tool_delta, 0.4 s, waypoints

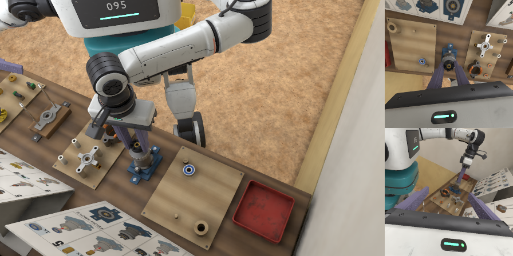R -476 564 475, 93 36 -7, -3 -11 -99, 128. L -173 670 371, 0 100 0, -98 0 21, 32. Camera 788, -5 85 53, 100 6 0

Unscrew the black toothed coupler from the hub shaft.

R500500500 L500500500500500398468
